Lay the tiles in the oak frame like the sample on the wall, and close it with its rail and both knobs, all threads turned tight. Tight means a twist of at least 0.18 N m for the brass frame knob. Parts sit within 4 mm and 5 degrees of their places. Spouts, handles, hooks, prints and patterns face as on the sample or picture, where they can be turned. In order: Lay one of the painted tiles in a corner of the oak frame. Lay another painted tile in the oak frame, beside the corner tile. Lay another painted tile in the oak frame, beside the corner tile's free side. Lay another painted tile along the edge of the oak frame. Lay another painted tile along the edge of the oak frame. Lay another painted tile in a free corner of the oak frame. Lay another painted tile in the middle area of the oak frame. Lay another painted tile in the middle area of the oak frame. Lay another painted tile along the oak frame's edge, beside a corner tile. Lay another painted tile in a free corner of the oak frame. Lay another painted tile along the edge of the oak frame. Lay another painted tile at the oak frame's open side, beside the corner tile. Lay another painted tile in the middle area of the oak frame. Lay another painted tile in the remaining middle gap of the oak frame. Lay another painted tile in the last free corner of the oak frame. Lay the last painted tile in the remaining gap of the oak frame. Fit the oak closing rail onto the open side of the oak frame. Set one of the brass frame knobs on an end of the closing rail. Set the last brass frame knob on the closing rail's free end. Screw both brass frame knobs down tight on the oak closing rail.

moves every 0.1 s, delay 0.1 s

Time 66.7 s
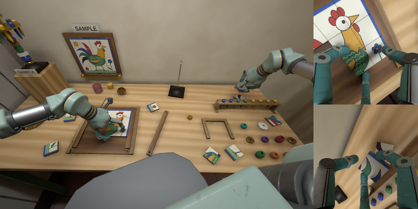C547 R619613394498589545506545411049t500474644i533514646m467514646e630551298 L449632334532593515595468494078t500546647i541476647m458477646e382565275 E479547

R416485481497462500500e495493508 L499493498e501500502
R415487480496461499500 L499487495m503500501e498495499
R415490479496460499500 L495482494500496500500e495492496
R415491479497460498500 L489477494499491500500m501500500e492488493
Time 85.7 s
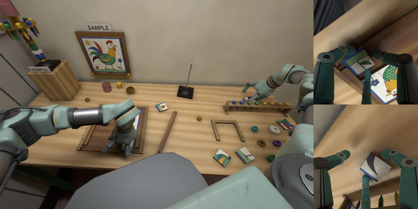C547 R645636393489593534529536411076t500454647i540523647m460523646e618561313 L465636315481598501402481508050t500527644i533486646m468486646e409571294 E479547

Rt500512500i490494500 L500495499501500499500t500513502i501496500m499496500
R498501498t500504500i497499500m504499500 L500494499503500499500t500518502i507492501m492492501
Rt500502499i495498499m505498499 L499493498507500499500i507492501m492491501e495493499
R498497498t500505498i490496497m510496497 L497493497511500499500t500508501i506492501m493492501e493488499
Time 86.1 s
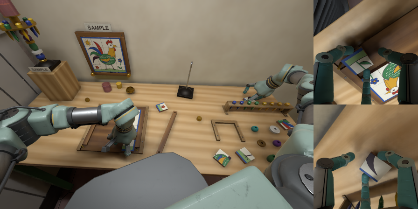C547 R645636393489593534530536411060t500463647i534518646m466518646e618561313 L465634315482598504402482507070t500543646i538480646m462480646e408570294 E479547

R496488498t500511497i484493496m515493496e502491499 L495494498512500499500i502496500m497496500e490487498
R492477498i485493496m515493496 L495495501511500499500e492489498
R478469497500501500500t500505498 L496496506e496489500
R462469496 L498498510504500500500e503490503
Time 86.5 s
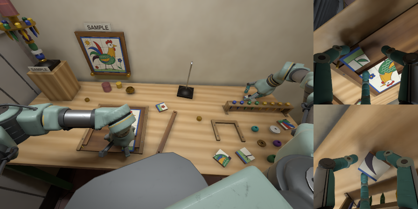C547 R642631393489593534529536411049t500474644i533514646m467514646e621556310 L463632315483597517402482505077t500546647i540476646m459476646e405566293 E479547

R447471496500502500500 L500498513e506494504
R436473496500503500500 L501498515
R429475495500503500500 L501499513i499501500
R423477493500503500500 L501499510
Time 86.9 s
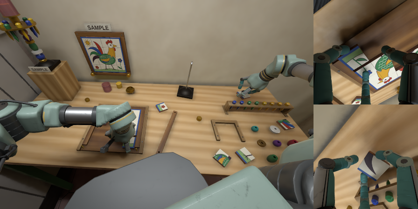C547 R623623392490593534527535410049t500474643i533513646m467514646e627551303 L464632321482597518402481505078t500546647i541476646m459476646e406564294 E479547

R422480491500503500500
R422483488500504500500 L500498501
R422486487500504501500 L500495499
R422489485500504501500e486490519 L499490496
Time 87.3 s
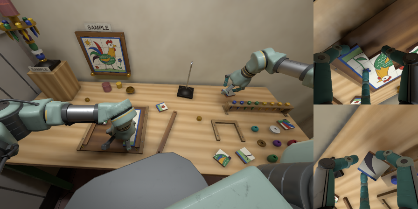C547 R597617389492593535523536410049t500474643i533513646m467514646e626549303 L464632322483597518402481505078t500546647i542477646m459476646e407564295 E479547

R422492484499504501500 L497484497500501500500
R422493483499504500500 L491478500500503500500i499500500
R422494482499505500500 L480474509499509501500
R422495481500505500500 L464471519498516503500
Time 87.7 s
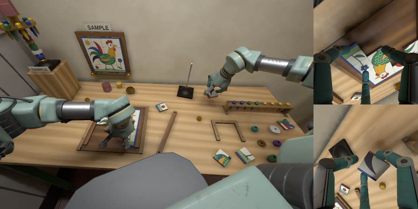C547 R570615384494594534519535408049t500474643i533513646m467514646e620546312 L462626322483597518402481509077t500546647i540477646m459476646e404559294 E479547

R422496480500505501500e462486537 L449472528498524505500
R423497480500504501500e457487538 L439476535498530506500
R424497480500504500500 L435483537499534507500
R424498479499504500500 L434489539500537508500
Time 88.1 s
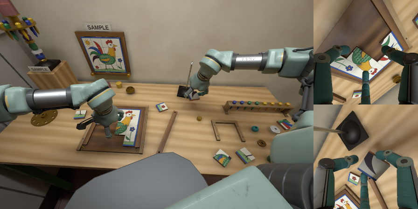C547 R544614378495594535514535407049t500474643i533513646m467514646e607541324 L443618334483596521411476539077t500546647i540477646m459476646e393549287 E479547

R424498479499504500500 L434494539501538508500
R423499479500505501500 L435498538501539509500
R423500478500505501500e430496532 L435501537502539508500
R424501477500505500500e426497528 L436505536503538508500
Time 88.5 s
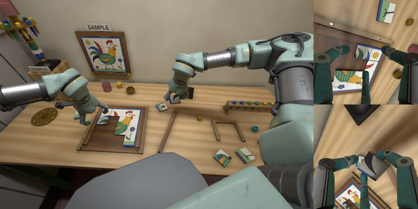C547 R518615371497594535509535407049t500474643i533513646m467514646e586539336 L422617347486595529440468573077t500546647i540477646m459476646e385546278 E479547

R424501477500504500500e423499523 L437512535504537507500
R425502476500504500500e423501517 L440521532505534507500
R425504476500504501500 L448526527505529506500
R426505475500504501500 L459524520504522504500
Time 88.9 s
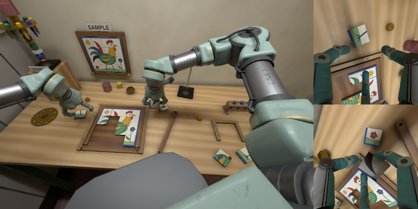C547 R493616363499594535504535406049t500474643i533513646m467514646e560538343 L401623360492592538476462589077t500546647i540477646m459476646e380552273 E479547

R426507474500503500500 L474517513503514503500
R427509472500503500500 L487508506
R429511471500503500500 L496502502501503501500
R430515469500504501500
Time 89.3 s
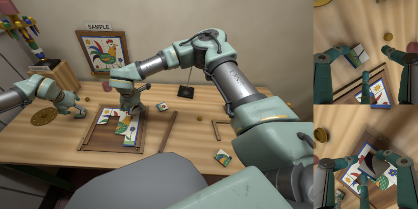C547 R468619355501594535500535406049t500474643i533513646m467514646e534542342 L395627363495591541488459590077t500546647i540477646m459476646e380556273 E479547

R432517468500504501500
R434519467
R441518470500502500500
R453514475500502501500
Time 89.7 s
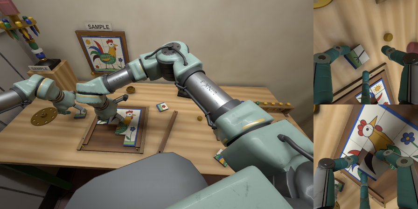C547 R444625344502594534496534406049t500474643i533513646m467514646e510549334 L395627363495591541489459591077t500546647i540477646m459476646e380556273 E479547

R469509482
R485504491500501501500
R495501496
hold
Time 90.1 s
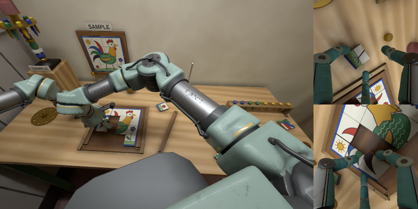C547 R436628340502594534495534406049t500474643i533513646m467514646e502552330 L395627364495591541489459591077t500546647i540477646m459476646e380556273 E479547

hold
hold
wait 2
R503498501 L503498499
hold
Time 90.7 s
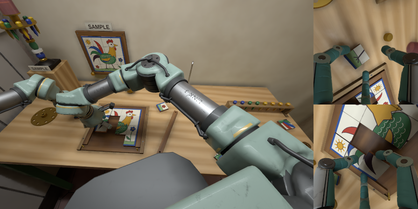C547 R436628340502594534495534406049t500474643i533513646m467514646e501552330 L395627363495591541489459591077t500546647i540477646m459476646e380556273 E479547

hold
L502498499
R502498499
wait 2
R501502498499500500500 L501504501
R501505497498500500500 L501510503
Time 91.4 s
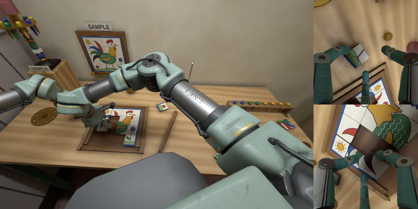C547 R436628340502594534495534406049t500474643i533513646m467514646e502552330 L395627363495591541489459591077t500546647i540477646m459476646e380556273 E479547

R501509497 L501516504
R501510498 L501517505
R501511499 L501514504
R501510500 L501510503
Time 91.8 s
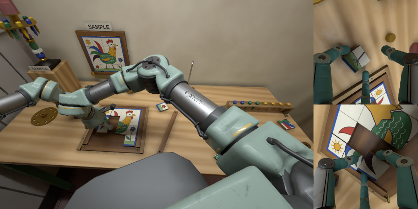C547 R436632340502595532495533406049t500474643i533513646m467514646e502555330 L395633365495591540489459591077t500546647i540477646m459476646e382560275 E479547

R502507501 L501504502500500500500
R502504502 L501501500
hold
hold
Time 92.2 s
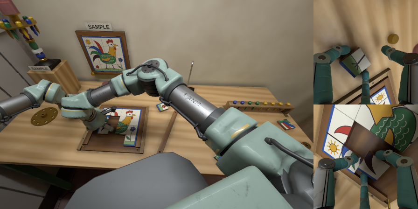C547 R436634340502595532495533406049t500474643i533513646m467514646e502556330 L395635366495591540489459591077t500546647i540477646m459476646e383561276 E479547

hold
R501498500i486496496m513496496 L501500499t500497500i498501500m502501500
R501497500t500496502i490498498m510498498 L501502499t500489500i491505500m509506500
R501494500500500501500t500488503i499503500m501503500 L502502499t500488500i490506500m510506500
R502492500500500503500t500482503i507508501m494507501 L502502499t500490500i490505500m510506500
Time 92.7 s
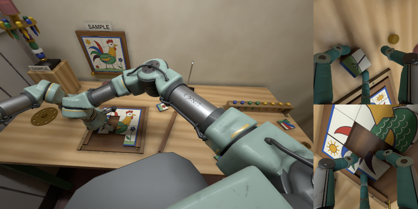C547 R436634340502595532495532406050t500472644i533513646m467514645e502556330 L395635366495591540489459591067t500541647i537479646m463479646e383561276 E479547

R503491498500500507500t500484502i508509501m492508501 Lt500497499i496502499m504502499
R503492497501500510500i508509501m493509501 Lt500495498i491504498m509504498
R502494497501500511500i503505500m496505500 L502499500t500492497i485507496m515507496
R498495497501500510500i501502500m499502500 Lt500491498i484507496m516507496
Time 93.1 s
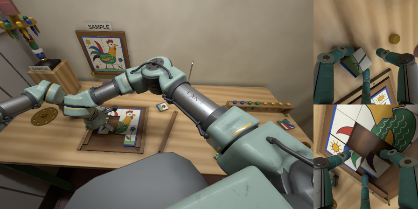C547 R437632340495594533492533406076t500454647i541523647m460522647e507556333 L395636366495591540488460591056t500533645i533483646m466483646e383561276 E479547

R492497498 Lm515506496
R486497500500500503500 L501498499t500498499i485504496
R484498502 Lt500507503i497498501m504498501
R485499503i499500500 Lt500508503i496497501m505498501
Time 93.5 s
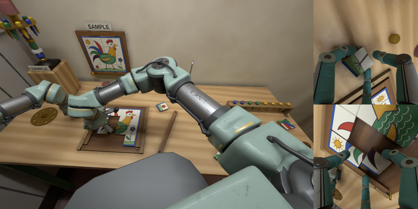C547 R433631340488594533490532406078t500454647i541524647m459523647e506557332 L395636366495591540489459591048t500525644i532487646m467486646e383561276 E479547

R489499502 Lm506498501
R493499501 Li494497500m508498500
R497498500 Li492497499m509498499
R500496500 L501498499i491497499m510498499
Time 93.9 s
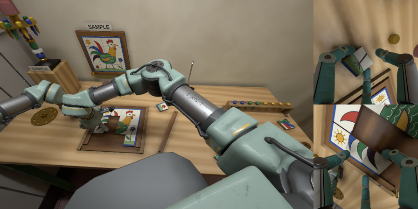C547 R429631341488594533490532406078t500454647i541524647m459523647e503558331 L395636366495591540489459591055t500533647i534485647m467484648e383561276 E479547

R503491500 L501493498i490497499m510498498
R507486499i498499499 L502485497i489498498m511498498
R514482499500501500500 L509475493m512499498
R523480499500502500500 L517467489500501500500i488501497m512501497
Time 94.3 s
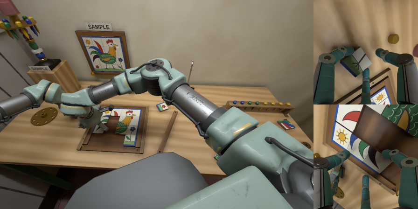C547 R430629341488594533490532406077t500454647i540523646m459523647e505555332 L395634366496591540488460591057t500533647i533481648m467481648e382559275 E479547

R542479501500505500500i501500500 L527463481499502500500i487501497m513502497
R559480501500508500500 L533464476498503500500i486502497
R574481502500510499500 L540470471498504500500i485503496m514503496
R579482502501510498500 L543477469498504500500i484503496m515503496
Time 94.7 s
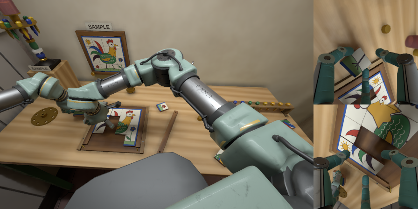C547 R444622341490593534484532407077t500454647i540523646m459523647e519549339 L404622360496592540491460591057t500533647i533481648m467481648e379551272 E479547

R581484502501511498500 L546485467498505500500i484504496m516504496
R582487501500512498500 L546491466498504500500i483504496m517504495
R582489501500512498500 L547495465498504500500i482504495
R583491501500513498500e566487505 L547498466498504500500i481504495m518505495
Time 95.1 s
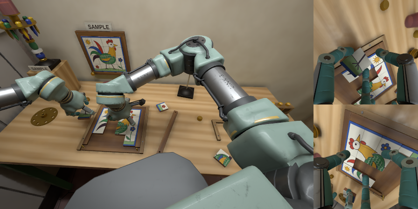C547 R471617342496593536473533410077t500454647i540523646m459523647e540543343 L418617348498592538495462592056t500533647i533481647m468482647e378547271 E479547

R582492501500513498500 L548500466498505500500i480505495m518505495
R582493501500514498500 L547504466498505499500i480505494m519504494
R582495501500513497500 L546509466498504499500i479505494m520504494
R582496501500514497500 L544514467498504499500m521504494
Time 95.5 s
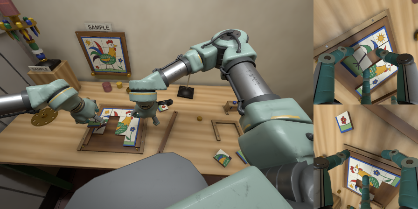C547 R499615342503593536460534415077t500454647i540523646m459523647e564540343 L434619337500593536500464593055t500533647i533482647m467483647e380547274 E479547

R581496501500514497500 L540519470498504500500i478505494m521504494
R581497501500514498500 L535522474i477505493m522504494
R581497501500514498500e575499468 L527519480499502500500m523504493
R581497501500514498500 L519515485i476505492
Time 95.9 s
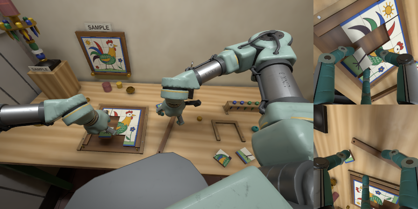C547 R527615343511593535447535423077t500454647i540523646m459523647e590540335 L447625327502594534504465594055t500533647i533483647m467483647e385552280 E479547

R581498501500515497500 L510508491500501500500m524504493
R581498500500515497500 Li475505492
R581499500500515497500 Li474505492m525504492
R580499500499515497500 Lm526504492
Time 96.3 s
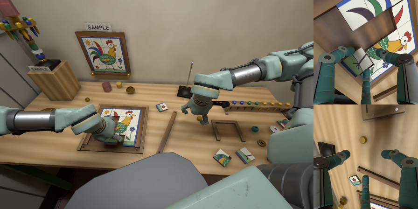C547 R555614344519593532436536433077t500454647i540523646m459523647e615543317 L451629324502594534505466594055t500533647i532483647m467483647e386554281 E479547

R580499501499514498500 Li473504491
R580500501499514498500 Lm527504492
R580501501500514498500 Li472504491m528505491
R580501500500514497500 Li471505491
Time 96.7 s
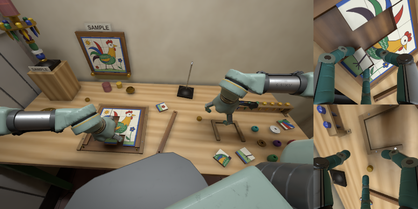C547 R583615344525593527426536444077t500454647i540523646m459523647e632552294 L451629325502594534505466594055t500533647i532483647m468483647e386554281 E479547

R581502500500514497500 Li471505490m529505491
R580503500500514497500 Li470505490m530505490
R580505500499513497500
R580505501499513497500 Li469504490m531505490
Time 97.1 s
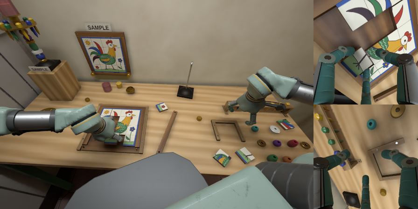C547 R611616344531592521418538456077t500454647i540523646m459523647e638559276 L451629325502594534505466594054t500533647i532483647m468483647e386554281 E479547

R580507501499512498500 Li469504489
R579509501500512498500e504498482 Li468505489m532505489
R578512501500512498500e502498490 Lm533505489
R577514501500511498500 Li467505488
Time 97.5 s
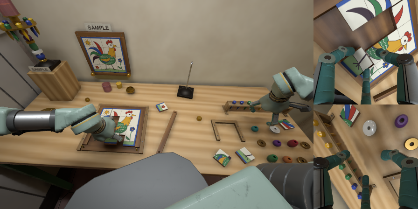C547 R638619345536592515414539468077t500454647i540523646m459523647e640560269 L451629325502594534505466594054t500533647i532483647m468483647e386554281 E479547

R576516501500511498500 Lm534505488
R573517501500510498500 Li466505488
R561514501500508498500 Li465505487m535506487
R546510501500505499500e497503512
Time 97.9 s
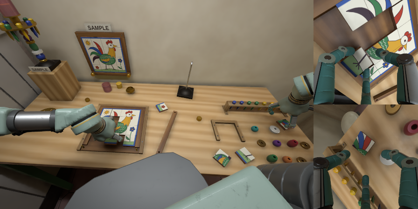C547 R664626345539592509411540479077t500454647i540523646m459523647e639560270 L451629325502594534505466594054t500533647i532483647m468483647e386554281 E479547

R525504500 Li464505487m536506487
R511501499 Li464505486m536506486
Li463505486m537506486
R499498499
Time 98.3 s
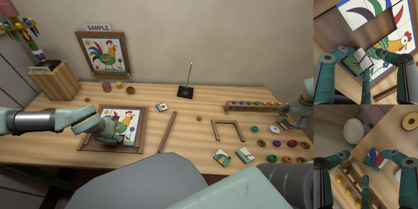C547 R674628345539592508410540482077t500454647i540523646m459523647e639561272 L451629325502594534505466594054t500533647i532483647m468483647e386554281 E479547

Li462505485m538506485
hold
Li461505485
R498498499 Li461505484m539506484
R497498499 L499499499i460505484
Lm540506483
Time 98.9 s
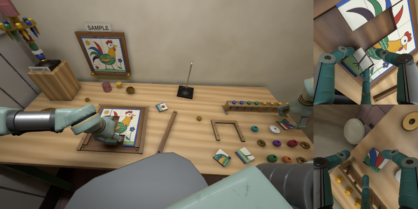C547 R673628345540591508410540482077t500454647i540523646m459523647e639561272 L451629325502594534505466594054t500533647i532483647m468483647e386554281 E479547

R498498498500501500500 Li459506483
L499498498m541506483
Li459506482m541506482
Li458506482m542506482
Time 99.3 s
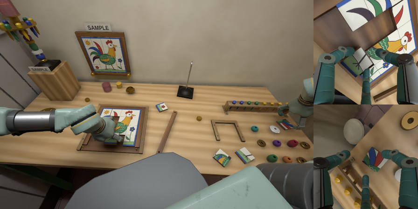C547 R673628345540591508410540482077t500454647i540523646m459523647e639561272 L450629325502594534505466594054t500533647i532483647m468483647e386554281 E479547

Lm542506481
R500499499 L499500499t500499499i477503493m523503493
R502505499 L500503500501502500500t500495499i487504497m514504497
R505512498e499495507 L500507501501503500500t500491497i485507495m515506495
R506516499 L500509501501503500500t500488496i481509493m519509493
R506516499 L500510500t500491497i481508494
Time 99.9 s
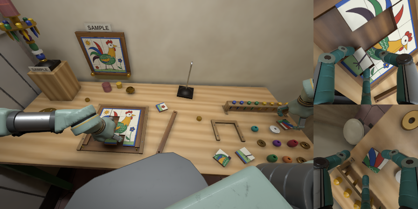C547 R674631345540591508410540482077t500454647i540523646m459523647e639560273 L450630325503594535507465593050t500527645i533485647m467485647e385556281 E479547

R504512500 L500510500m519506494
R503508499 L500508500t500499500
R501503499 L500505500t500511504i495498501m506496501
L500503500i494497501m507495501
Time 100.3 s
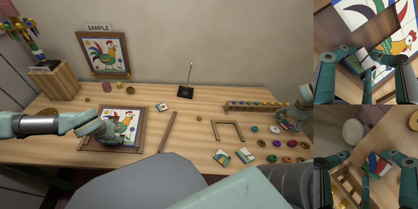C547 R676636345540591508410540482077t500454647i540523646m459523647e638560275 L451634326503594535508465593044t500520643i533489646m467488646e386558281 E479547

R499499499 Li493497501m508495501
Li491497500
Li489497499m510497499
Li488497499m511497499
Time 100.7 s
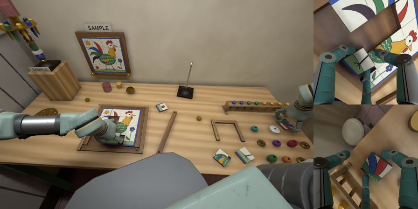C547 R676636345540591508410540482076t500454647i540523646m460523646e638560275 L451634326503593535508465593053t500531647i533485648m467484648e386558281 E479547

L499501498i487497498m512497498
L499500498i486497498m513498498
Rm500501500 L499498498i485497497m514498498
L499495498i484497497m515498497
L499490498i483497496m516499497
L499485498i482499496m518501496
L500484499i481501495
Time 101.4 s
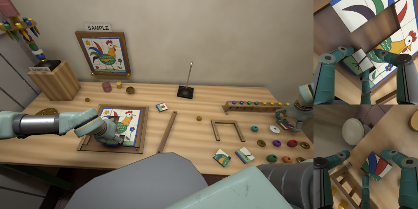C547 R676636345540591508410540482076t500454647i540523646m460523646e638560275 L451632326503594535508465593055t500531647i533481648m467481648e386557281 E479547

L500487499i480503495m520503495
Li479504494m521504494
Lm522505494
Li478505493m523505493
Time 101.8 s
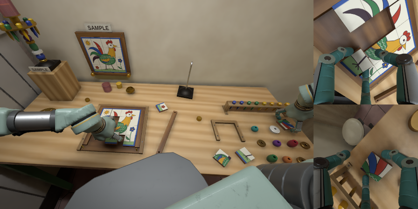C547 R676636345540591508410540482076t500454647i540523646m460523646e638560275 L451629326503594535508465593055t500531647i532480648m467481648e385555281 E479547

Li477506493m524506493
Li476506492m525506492
Rm500501501 Li475506492m525507491
Lt500499500i483504495m517504494
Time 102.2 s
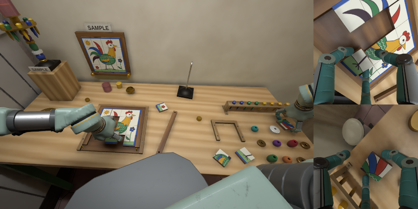C547 R676636345540591508410540482076t500454647i540523646m460523646e638560275 L451629326503594535508465593054t500531647i532482647m467482648e385555281 E479547

L499500497499501500500t500497499i489504497m512504497
L499502496497501500500t500492498i486506496m514506496
L499506496t500489496i481509494m519509494
L499509497t500490496i480508493m520509493
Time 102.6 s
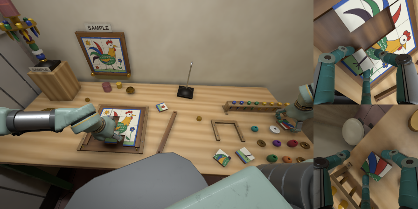C547 R676636345540591508410540482076t500454647i540523646m460523647e639560275 L450629325503594533508467594050t500526645i533484647m467485647e386555281 E479547

Rm499502500 L500510498t500494498m520507494
L500509499i481505494
L500508499t500500501i482504495m519503495
L500507500i483503495m518503495
